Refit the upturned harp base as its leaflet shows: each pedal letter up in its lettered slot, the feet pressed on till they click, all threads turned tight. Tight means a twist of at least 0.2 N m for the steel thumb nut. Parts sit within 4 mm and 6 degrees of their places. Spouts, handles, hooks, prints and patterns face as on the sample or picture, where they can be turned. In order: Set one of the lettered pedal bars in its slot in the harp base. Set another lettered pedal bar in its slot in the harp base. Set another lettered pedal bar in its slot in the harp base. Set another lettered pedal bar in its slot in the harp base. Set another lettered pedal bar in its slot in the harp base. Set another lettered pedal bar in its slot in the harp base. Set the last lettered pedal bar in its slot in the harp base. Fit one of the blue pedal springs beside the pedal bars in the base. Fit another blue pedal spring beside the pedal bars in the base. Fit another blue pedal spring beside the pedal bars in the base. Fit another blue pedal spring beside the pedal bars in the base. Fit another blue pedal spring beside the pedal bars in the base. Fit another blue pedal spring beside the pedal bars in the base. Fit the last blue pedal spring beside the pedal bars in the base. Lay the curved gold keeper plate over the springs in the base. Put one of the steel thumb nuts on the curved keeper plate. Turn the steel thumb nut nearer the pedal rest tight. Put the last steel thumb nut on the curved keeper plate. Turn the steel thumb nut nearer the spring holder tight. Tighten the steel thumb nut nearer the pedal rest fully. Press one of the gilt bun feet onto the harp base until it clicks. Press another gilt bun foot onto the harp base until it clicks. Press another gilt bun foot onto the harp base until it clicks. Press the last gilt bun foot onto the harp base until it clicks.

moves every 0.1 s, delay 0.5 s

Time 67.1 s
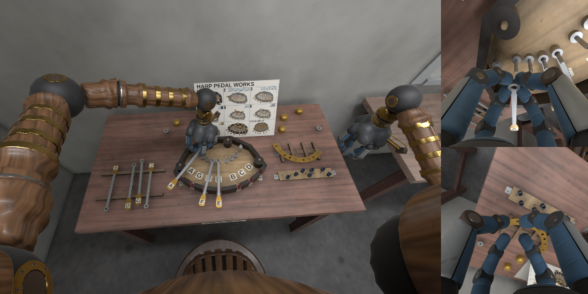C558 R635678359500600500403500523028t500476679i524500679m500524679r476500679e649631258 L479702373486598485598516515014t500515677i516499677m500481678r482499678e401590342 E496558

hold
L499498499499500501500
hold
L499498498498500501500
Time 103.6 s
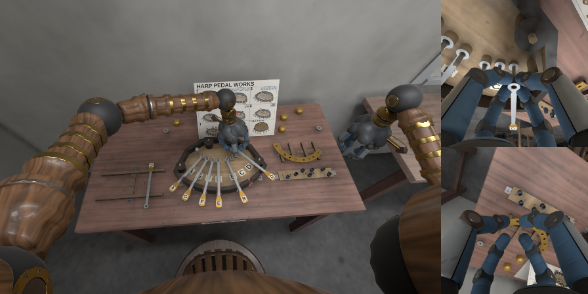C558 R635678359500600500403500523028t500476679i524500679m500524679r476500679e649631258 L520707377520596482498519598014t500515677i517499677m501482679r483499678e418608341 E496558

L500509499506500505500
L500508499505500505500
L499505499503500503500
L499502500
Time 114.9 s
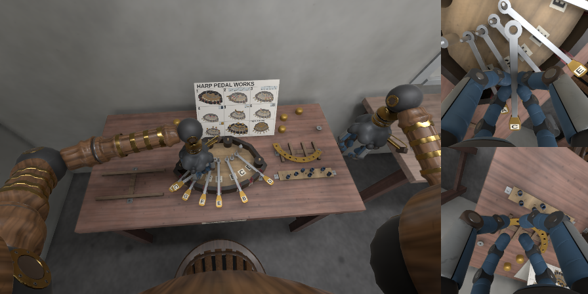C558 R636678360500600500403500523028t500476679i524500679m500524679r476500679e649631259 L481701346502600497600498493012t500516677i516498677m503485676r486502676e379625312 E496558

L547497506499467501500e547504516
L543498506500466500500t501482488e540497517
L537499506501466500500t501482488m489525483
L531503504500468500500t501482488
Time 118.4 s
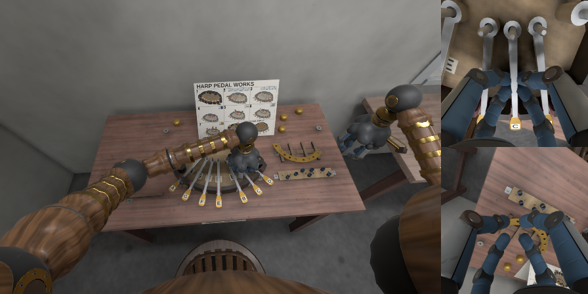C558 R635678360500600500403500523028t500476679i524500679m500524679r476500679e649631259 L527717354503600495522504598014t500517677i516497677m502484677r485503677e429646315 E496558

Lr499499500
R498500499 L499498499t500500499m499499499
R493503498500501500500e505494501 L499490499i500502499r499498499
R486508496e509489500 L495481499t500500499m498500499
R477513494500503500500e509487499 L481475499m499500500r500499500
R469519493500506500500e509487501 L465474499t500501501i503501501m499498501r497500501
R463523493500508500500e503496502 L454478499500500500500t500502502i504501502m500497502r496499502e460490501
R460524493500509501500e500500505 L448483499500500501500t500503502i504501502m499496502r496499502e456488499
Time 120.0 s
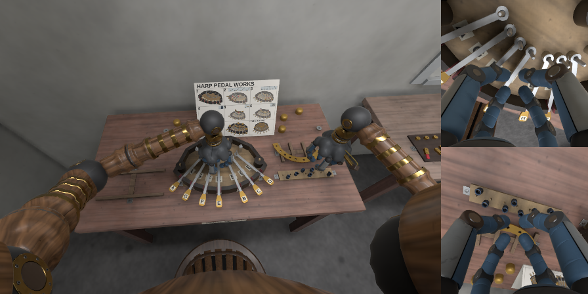C558 R607697355500600500410500543028t500476679i524500679m500524679r476500679e651629260 L494701354503600497521502598027t500523678i523500679m500477678r477500679e401641311 E496558

R481520496500506500500 L445491500500500501500e467489476
R491514497500504501500 L446491499e469487476
R497506498 L446491499e470485475
L446491499500500501500e472485475
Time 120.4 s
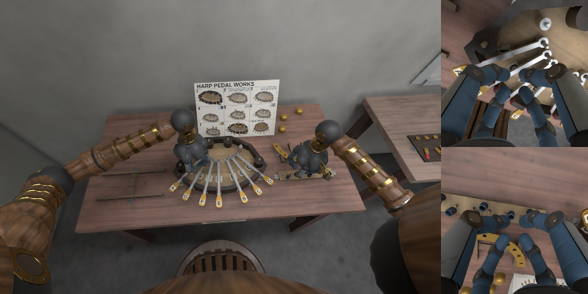C558 R590710352500600500415500552028t500476679i524500679m500524679r476500679e643639261 L471697354503600498521502598027t500523679i523500679m500477678r476500679e382635303 E496558

L446491500e474484475
L447491500500500501500e476484475
L446491500501500501500e478483475
R500500499 L446491500e479484475
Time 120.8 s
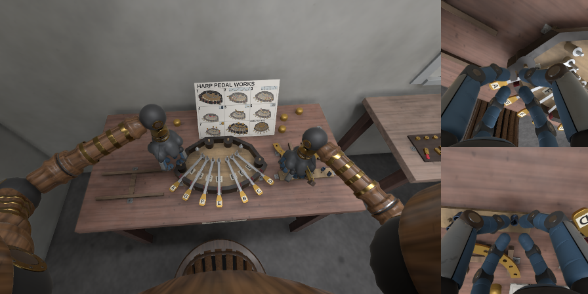C558 R584717350500600500419500559028t500476679i524500679m500524679r476500679e637645261 L447693354502600498521501598027t500523679i523500679m500477678r476500679e367630292 E496558

L446491500e481484476
L448491499500500501500e484484478
L450491499e486485479
L454492499
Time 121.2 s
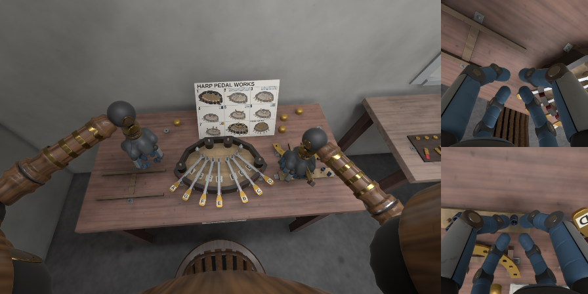C558 R584717351499600500419500559028t500476679i524500679m500524679r476500679e636645260 L424690355501600499522501598027t500523679i523500679m500477678r476500679e355623279 E496558

L465494500
L478496500501500501500
L490498499
hold
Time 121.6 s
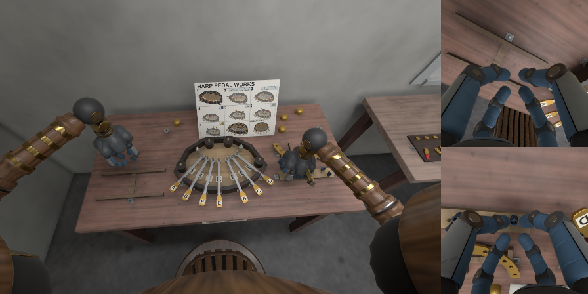C558 R584718351499600500419500559028t500476679i524500679m500524679r476500679e637645261 L400686355501600499522500598027t500523679i523500679m500477678r476500679e346616268 E496558

hold
hold
L501499499
hold
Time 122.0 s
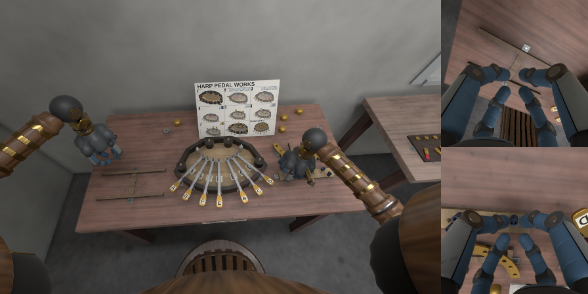C558 R584718351499600500419500559028t500476679i524500679m500524679r476500679e637645261 L387684355500600500522500598027t500523679i523500679m500477678r476500679e342611261 E496558

R500499500 L501499499
hold
L501499499
hold
L501499499
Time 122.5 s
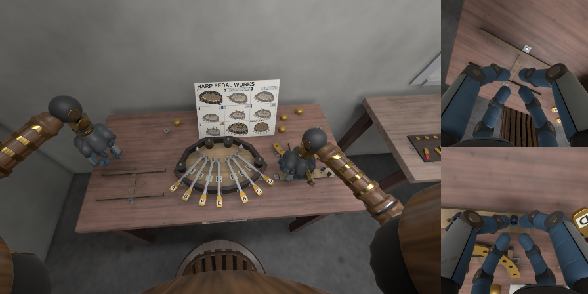C558 R584718351499600500419500559028t500476679i524500679m500524679r476500679e637645261 L387684355500600500522500598027t500523679i523500679m500477678r476500679e342611261 E496558

R501501499
R501505498
R501509498500499499500
R501512498
R501513498
R501512498
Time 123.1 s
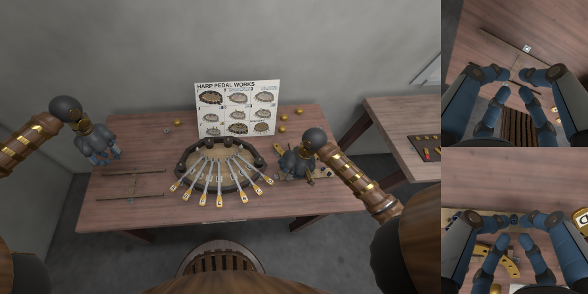C558 R584717351499600500419500559028t500476679i524500679m500524679r476500679e637645261 L387684355500600500522500598027t500523679i523500679m500477678r476500679e342611261 E496558

R501509499
R501506499
Rt500505500i496500500m500497501r502500501
R500505498
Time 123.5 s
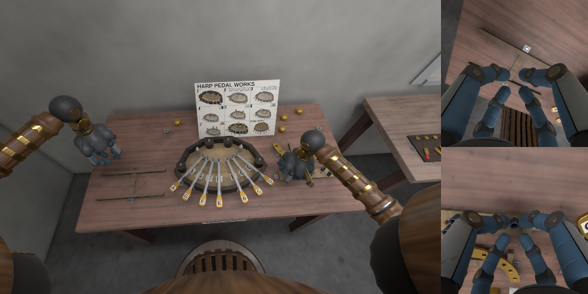C558 R584721351500600500419501558028t500476679i524500679m500524679r476500679e636646261 L387684355500600500522500598027t500523679i523500679m500477678r476500679e342611261 E496558

Rt500505500i495500500m499497501r501500502
Rt500505500i495500500m499496500r501500502
Rt500505500i495500500m500497501r501500502
Rt500503500i495500500m501500501r501500502
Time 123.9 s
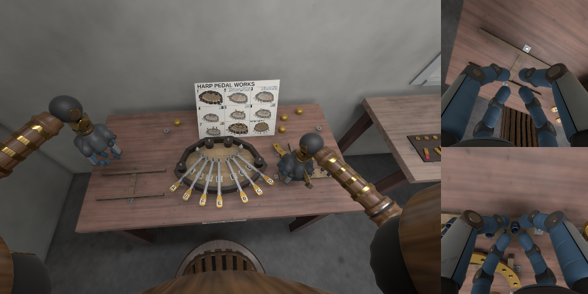C558 R584724351501600500419500558027t500476679i524500679m501522678r478500677e636646261 L387684355500600500522500598027t500523679i523500679m500477678r476500679e342611261 E496558

Rt500499500i497500500m501503501r498500502
Rt500504497i495500497m501497498r500500499
Rt500506497i494500496m501495497r502500498
hold
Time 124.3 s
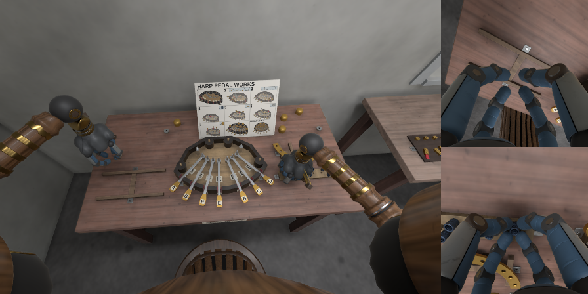C558 R584725351501600500419500558015t500482679i519500679m499517678r483500677e636646260 L387684355500600500522500598027t500523679i523500679m500477678r476500679e342611261 E496558

Rt500504498m501496498
Rt500504498
hold
hold
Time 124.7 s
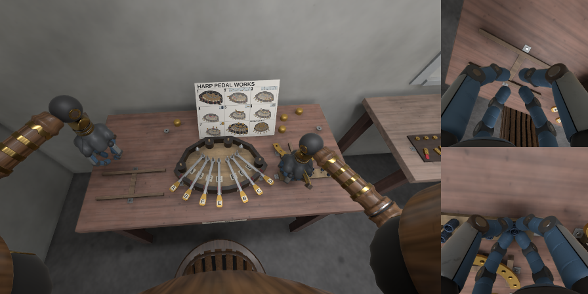C558 R584725351501600500419500558013t500483679i516500679m499516678r484500677e636646260 L387684355500600500522500598027t500523679i523500679m500477678r476500679e342611261 E496558

R500493499
R499483499
R493471501501497500500
R483463503500493500500
R470464506500490500500
R460471509500488500500
R453479509500489500500
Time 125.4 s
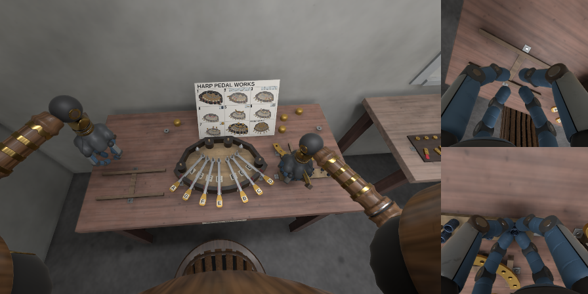C558 R584724351500600500419500558012t500484679i516500679m499516678r484500677e636646260 L387684355500600500522500598027t500523679i523500679m500477678r476500679e342611261 E496558

R450486510500490500500
R449490510500491501500
R449492510500491501500
R449493510500490500500
